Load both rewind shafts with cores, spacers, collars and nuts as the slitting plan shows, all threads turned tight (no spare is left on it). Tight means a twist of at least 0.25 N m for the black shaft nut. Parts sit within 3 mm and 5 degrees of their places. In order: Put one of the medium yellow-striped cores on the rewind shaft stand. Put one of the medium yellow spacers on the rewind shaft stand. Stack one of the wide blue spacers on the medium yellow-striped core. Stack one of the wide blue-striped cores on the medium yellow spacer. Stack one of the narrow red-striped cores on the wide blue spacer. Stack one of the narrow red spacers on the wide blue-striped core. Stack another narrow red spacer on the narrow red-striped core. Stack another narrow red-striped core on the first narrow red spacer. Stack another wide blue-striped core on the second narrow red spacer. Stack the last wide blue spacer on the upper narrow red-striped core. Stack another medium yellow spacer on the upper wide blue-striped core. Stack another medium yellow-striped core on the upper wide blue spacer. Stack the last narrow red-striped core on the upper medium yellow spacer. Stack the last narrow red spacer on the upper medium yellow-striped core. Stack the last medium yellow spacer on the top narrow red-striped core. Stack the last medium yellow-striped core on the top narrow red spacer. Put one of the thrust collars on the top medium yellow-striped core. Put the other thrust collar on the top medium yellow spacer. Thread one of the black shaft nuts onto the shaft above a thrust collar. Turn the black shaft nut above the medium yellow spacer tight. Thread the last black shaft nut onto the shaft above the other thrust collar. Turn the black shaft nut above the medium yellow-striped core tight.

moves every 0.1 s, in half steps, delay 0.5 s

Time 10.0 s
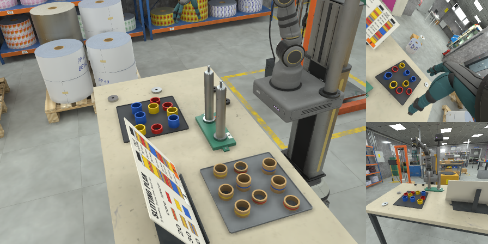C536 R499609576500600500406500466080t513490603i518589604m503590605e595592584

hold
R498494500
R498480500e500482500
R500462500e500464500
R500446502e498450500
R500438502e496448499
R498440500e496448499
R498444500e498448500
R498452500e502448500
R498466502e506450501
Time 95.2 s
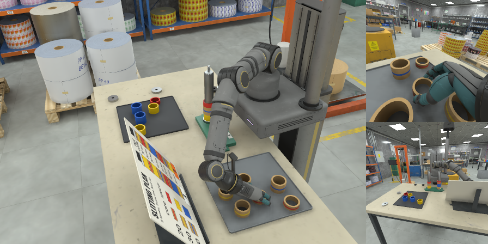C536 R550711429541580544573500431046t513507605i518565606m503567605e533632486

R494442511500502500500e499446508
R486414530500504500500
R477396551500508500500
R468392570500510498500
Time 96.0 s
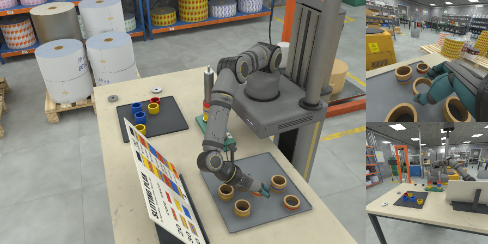C536 R549701432542580543572500430042t513510604i517564605m503565605e533624488

R465400592502516498500
R467402593500518498500t500521496
R467402594500520500500
R469404599500522498500
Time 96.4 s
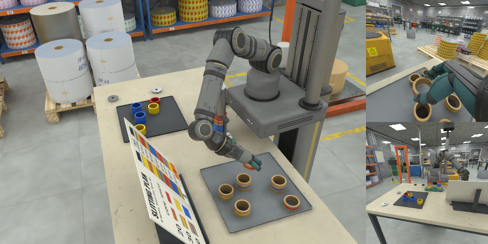C536 R543683445545580539566500425042t513510604i517564605m503565605e531604500

R468406601502522498500
R468412605502524498500
R468414607502526498500
R469420611500530498500
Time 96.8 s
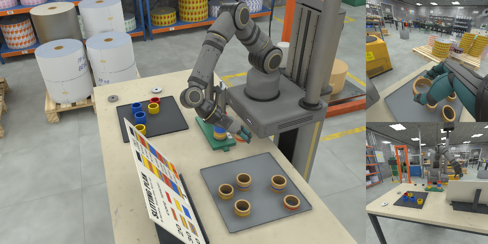C536 R538666460549580534557500418042t513510604i517564605m503565605e536589515

R468426615500532498500
R468438621500532498500
R465450626502534498500
R464464630502534498500
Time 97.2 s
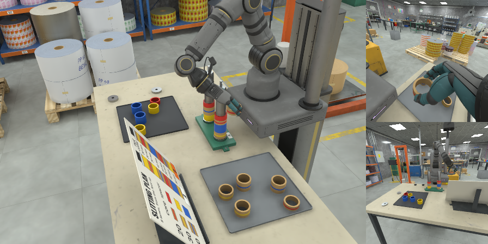C536 R533650477554580527545500411042t512510604i517564605m503565605e547578527

R464476634502536498500
R466492637500534500500
R466502635500534500500
R467512629500532498500
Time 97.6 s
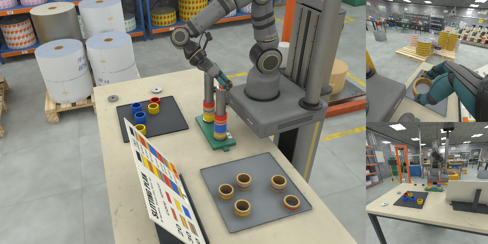C536 R528638496558580516527499404042t512510604i517564605m503565605e559574535

R468518615502530498500
R476522590502522498500
R484520562502516500500
R489512535
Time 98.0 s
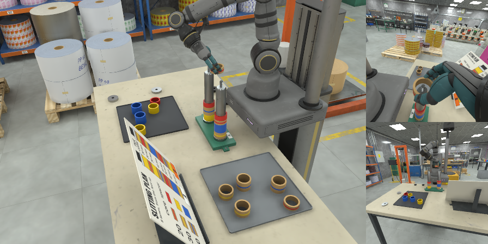C536 R522634519560580503506499400042t512510604i517564605m503565605e563573539

hold
hold
hold
hold
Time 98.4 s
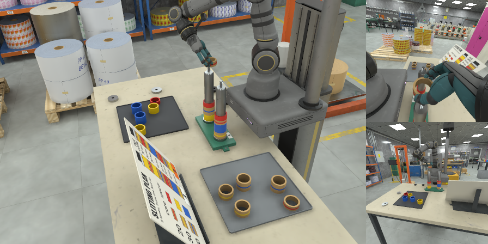C536 R518637537560579493489500401042t512510604i517564605m503565605e559574542

hold
hold
R498502500
hold
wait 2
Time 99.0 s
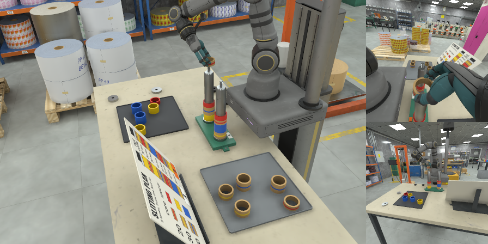C536 R517638540560580492486500401042t512510604i517564605m503565605e557574543

R500524500
R502548502
R502566502
R500572502
R498588500
R498604500
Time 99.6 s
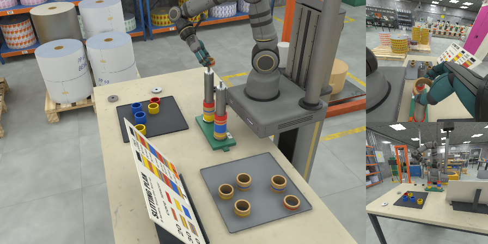C536 R517639540560580492486500401042t512510604i517564605m503565605e557574543

R498616500
R500620500
R500608500
R500592500
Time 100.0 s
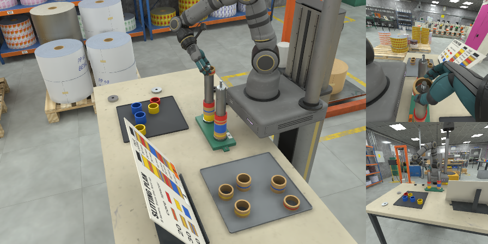C536 R517650540560579492486500401042t512510604i517564605m503565605e553575544

R498566500
R498546500t501516498i500490498m501493498
R498524500t500506500i500497500m500498500
Rt500499500i500501500m500501500
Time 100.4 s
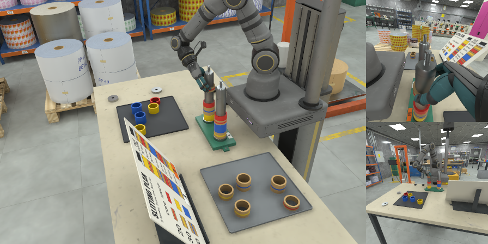C536 R517670540561579492487500401042t512510604i517564605m503565605e542580547

Rt500499500
Rt500499500i500502500m500502500
Rt500498500i500502500m500502500
Rt500495500i500507500m500507500
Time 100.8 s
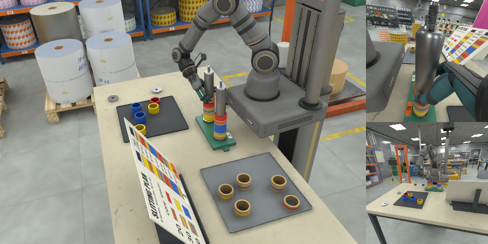C536 R517681540560579492487500401043t512509604i518564605m503565605e534585549

Rt500491500i500511500m500510500
Rt500494500
Rt500498500
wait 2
R472494500
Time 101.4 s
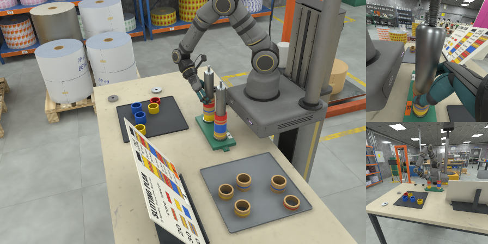C536 R517682540560580492486500401050t513506604i518568605m503569605e534586549

R444486495500498500500
R426480466500492498500e473520478
R429478428500486498500
R452484393500484498500
R477494374500484498500
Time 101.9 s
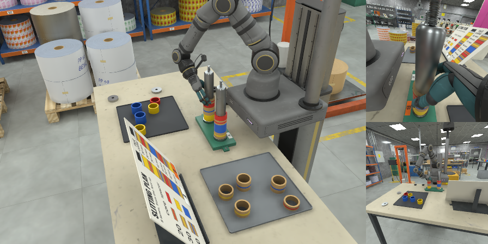C536 R517682540560580492486500401064t512501604i518577605m503577605e534586549

R504504367498486498500
R520512365498490498500
R532518369498492498500
R538520370500494498500
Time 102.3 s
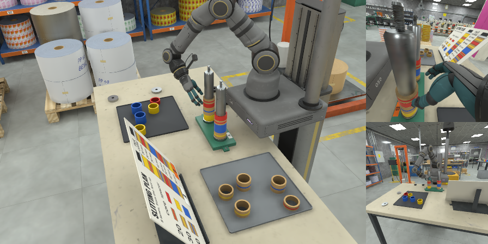C536 R506679535561579494490500400064t512501604i518577605m503577605e530588546

R543522373
R545522373500496500500
R545522375498496500500
R547522375498496498500
